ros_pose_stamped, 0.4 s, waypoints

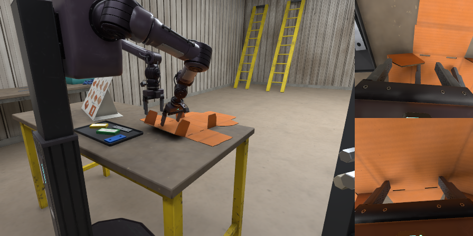R 485 64 818, 0 43 -90, -100 0 0, 107. L 408 108 887, -1 0 -100, 100 1 -1, 96. Base. Camera -265 -841 1181, 64 72 -28, 74 -67 -2
right_pose: {position: {x: 0.4855, y: 0.0635, z: 0.8177}, orientation: {x: -0.690, y: 0.689, z: 0.157, w: 0.157}}
right_gripper: {position: 0.1071}
left_pose: {position: {x: 0.4077, y: 0.1084, z: 0.8874}, orientation: {x: -0.705, y: -0.710, z: 0.006, w: 0.003}}
left_gripper: {position: 0.0955}
base: {forward: 0.0000, left: 0.0000, turn_left: 0.000}

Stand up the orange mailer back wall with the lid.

right_pose: {position: {x: 0.4836, y: 0.0619, z: 0.8045}, orientation: {x: -0.693, y: 0.688, z: 0.152, w: 0.153}}
right_gripper: {position: 0.1072}
left_pose: {position: {x: 0.4576, y: 0.1086, z: 0.8954}, orientation: {x: -0.703, y: -0.711, z: 0.001, w: -0.001}}
left_gripper: {position: 0.0942}
base: {forward: 0.0001, left: 0.0000, turn_left: 0.000}
